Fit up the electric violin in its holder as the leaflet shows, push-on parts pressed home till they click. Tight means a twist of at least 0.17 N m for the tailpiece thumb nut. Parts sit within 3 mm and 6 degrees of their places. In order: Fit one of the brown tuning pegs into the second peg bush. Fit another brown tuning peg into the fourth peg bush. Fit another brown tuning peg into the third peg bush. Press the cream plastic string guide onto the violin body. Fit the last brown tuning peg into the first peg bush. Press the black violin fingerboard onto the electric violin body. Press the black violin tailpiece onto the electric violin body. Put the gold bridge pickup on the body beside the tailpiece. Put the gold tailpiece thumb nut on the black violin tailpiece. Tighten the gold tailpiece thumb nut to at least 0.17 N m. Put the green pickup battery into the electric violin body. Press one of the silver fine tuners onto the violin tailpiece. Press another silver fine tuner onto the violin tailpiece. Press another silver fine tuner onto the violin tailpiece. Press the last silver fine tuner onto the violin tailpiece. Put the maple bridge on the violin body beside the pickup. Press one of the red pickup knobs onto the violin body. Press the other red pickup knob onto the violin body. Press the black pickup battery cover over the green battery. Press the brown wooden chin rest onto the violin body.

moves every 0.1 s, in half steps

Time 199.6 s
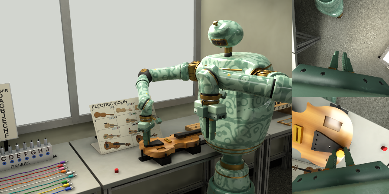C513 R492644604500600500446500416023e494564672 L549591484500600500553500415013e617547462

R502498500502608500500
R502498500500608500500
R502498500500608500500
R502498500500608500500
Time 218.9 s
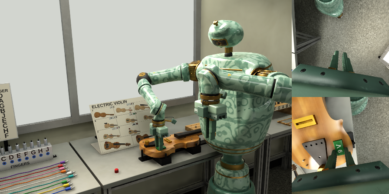C513 R508648595499600500548500412025e492567660 L549591484500600500553500415013e617547462

hold
hold
hold
hold
R502500500500500500510
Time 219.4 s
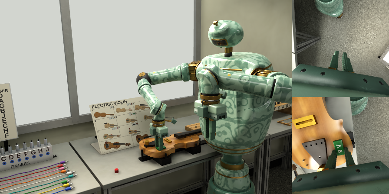C513 R508648595499600500548500412025e492567660 L549591484500600500553500415013e617547462

hold
hold
hold
R500496500
R500480500
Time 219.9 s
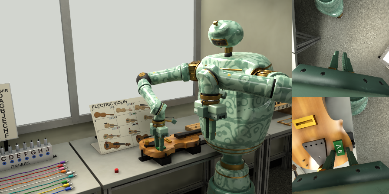C513 R508648595499600500548500412035e492567660 L549591484500600500553500415013e617547462

R500462502
R500448502
R500440500
R502442500500500498500
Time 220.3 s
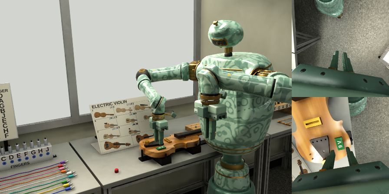C513 R508639595499600500548500412035e491561662 L549591484500600500553500415013e617547462

R500452500
R500474500
R500490500
hold
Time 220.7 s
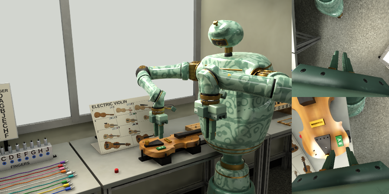C513 R508631595500600500548500412035e491558663 L549591484500600500553500415013e617547462

hold
hold
B499503494
B497509482
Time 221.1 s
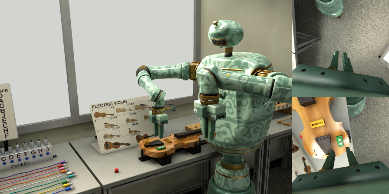C513 R509631595500600500547500411035e492558663 L548591485500600500552500414013e617547461

R502500500 B496517469
B495523458
B493528448
B492533438
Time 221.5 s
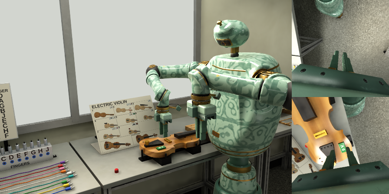C513 R516631600500600500534500406035e506558669 L540591485500600500540500408013e606547454

B492537431
B491540426
B491542423
B491542422
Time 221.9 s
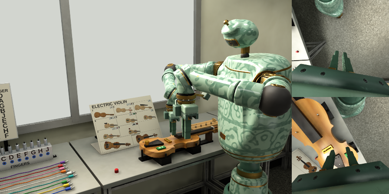C513 R528631606500600500515500401035e534558676 L529591488500600500521500402013e585547444

B491541424
B492539428
B492535435
B493531442
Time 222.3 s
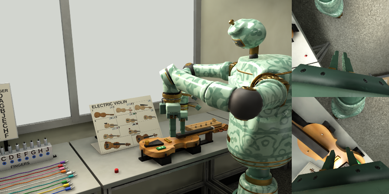C513 R542631610500600500492500400035e562558676 L516591495500600500498500400013e563547439

B494526452
B495520464
B496513476
B498506488
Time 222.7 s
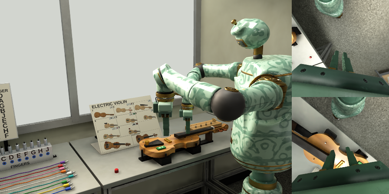C513 R549631610500600500482500402035e577558674 L512591498500600500488500401013e551547438

hold
hold
hold
hold
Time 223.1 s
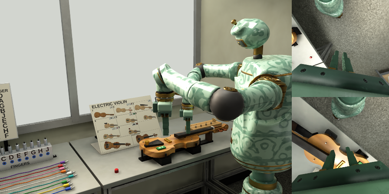C513 R549631610500600500482500402035e578558674 L511591499500600500488500401013e550547438

R504484513500502500492
R510474532500504500500
R520484561500512500500
R528504589500520500500
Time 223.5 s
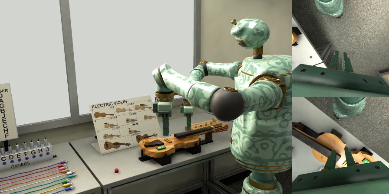C513 R552628620499600500476500403027e585556679 L511591498500600500488500401013e550547438

R532516605500526500500
R533520610500530500500
R535520612502534498500
R535520612502536498500
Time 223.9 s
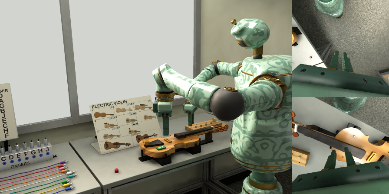C513 R559632643500600500454499411027e608557689 L511591499500600500488500401013e550547438

R533522612502538500500
R533522612502538500500
R533520612502538498500
R533520612500536498500
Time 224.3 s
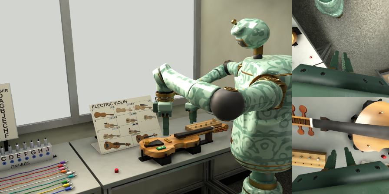C513 R565637667500600500431500427027e627557692 L512591499500600500488500401013e550547438

R533520612500536500500
R533520610502534500500
R530520601502528500500
R526520590502522500500
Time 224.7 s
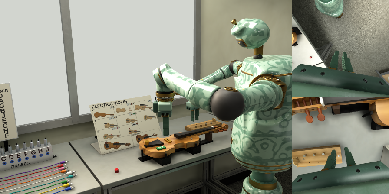C513 R572642690500600499417499445027e638557691 L512591499500600500488500401013e550547438

R522524574502518500500
R517524555502514500500
R510524530
R503520510
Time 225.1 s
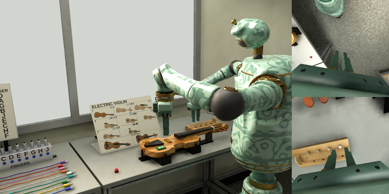C513 R575647700500600500412500452027e638558691 L512591499500600500488500401013e550547438

R500514500
R500506498
R500502500
R500500500
hold
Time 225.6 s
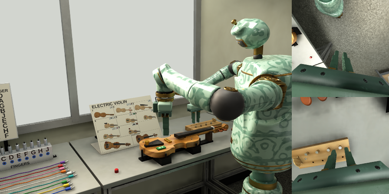C513 R575649700500600500412500452027e637558691 L511591499500600500488500401013e550547438

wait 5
R502498500
hold
hold
hold
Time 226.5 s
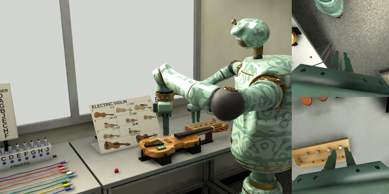C513 R575648700500600500412500452027e638558691 L512591499500600500488500401013e550547438

R502522500500502500500
R504542501
R502544500498502500500
R502534500
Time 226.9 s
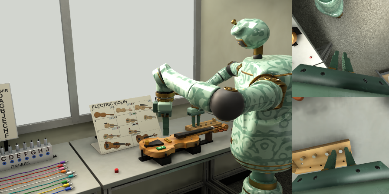C513 R575656700500600499412500453027e634559691 L511591499500600500488500401013e550547438

R502518500
hold
hold
R500498500502500500473
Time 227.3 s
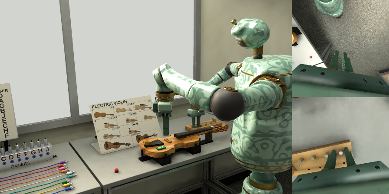C513 R575658700500600499412499453027e633560691 L512591499500600500488500401013e550547438

hold
hold
hold
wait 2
R500484500
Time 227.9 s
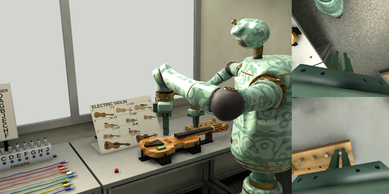C513 R575657700500600500412500453010e633560691 L511591499500600500488500401013e550547438

R500468500
R497454495
R488448486
R465450461
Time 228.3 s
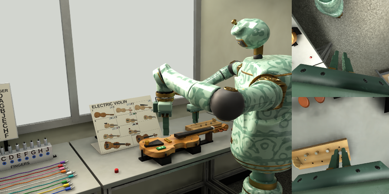C513 R573647698499600500412499453010e637558691 L512591499500600500488500401013e550547438

R443458433
R431466418
R425472413e431498503
R424476409e415490498
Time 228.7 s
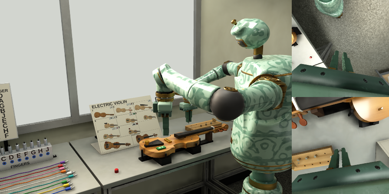C513 R558640680500600500412500453010e627558692 L511591499500600500488500401013e550547438

R422480408e408496491
R424486409e405502485
R424490409e404502479
R424488411e405500473
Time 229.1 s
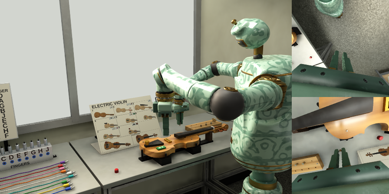C513 R542637661500600500412500453010e606557689 L511591499500600500488500401013e550547438

R422488408
R422490408
R422492408
R422490408500498502500
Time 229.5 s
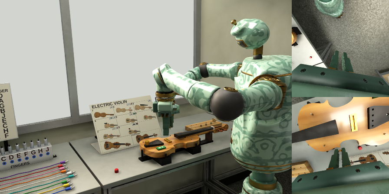C513 R525635641501600500412501453010e585558679 L511591499500600500488500401013e550547438

R426490409
R431490416
R438494425
R450506439
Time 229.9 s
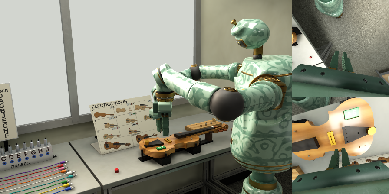C513 R511634623501600500412500452010e569559665 L511591498500600500488500401013e550547438

R464516457
R479520479
R495518495
R502514500
